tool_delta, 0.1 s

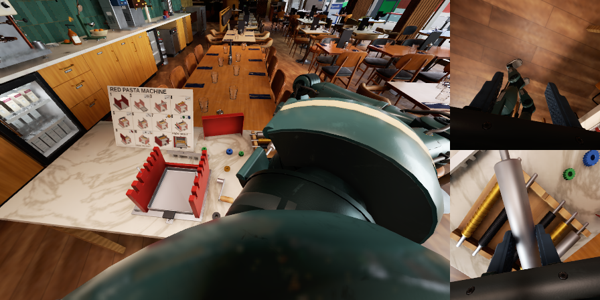R 232 406 481, -13 99 0, -80 -10 59, 30. L -432 308 -294, 1 100 1, -34 0 94, 61. Base. Head -55 46. Camera 570, 0 72 69, 100 0 0

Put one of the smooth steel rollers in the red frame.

R521514466499501453470 L500500500 B500500500 E501500
